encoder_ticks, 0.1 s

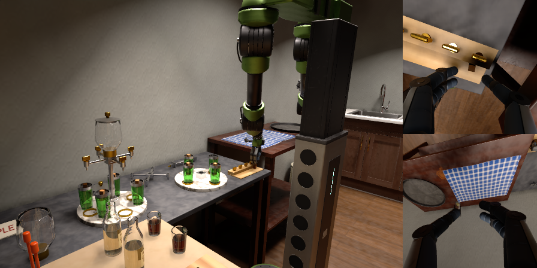R joints 73 30 122 7 -104 -143, 305 -701 494, 50 -4 -87, 9 100 0, 34, tips 0 -26 146, 12 25 147, -12 25 146. L joints -59 23 59 16 -47 154, 356 -276 63, -1 6 -100, 20 -98 -6, 43, tips 0 30 145, 12 -30 147, -12 -30 146. Torso joints 770. Base. Camera -514 1117 608, 67 -70 -23, -72 -70 2
2883,2387,3439,2127,867,426,34,0,-26,146,12,25,147,-12,25,146,1376,2304,2719,2225,1508,3795,43,0,30,145,12,-30,147,-12,-30,146,770,0,0,2048

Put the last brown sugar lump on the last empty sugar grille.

2883,2387,3439,2128,867,426,34,0,-27,145,12,25,147,-12,26,146,1373,2314,2679,2233,1543,3784,43,0,30,145,12,-30,147,-12,-30,146,770,0,0,2048
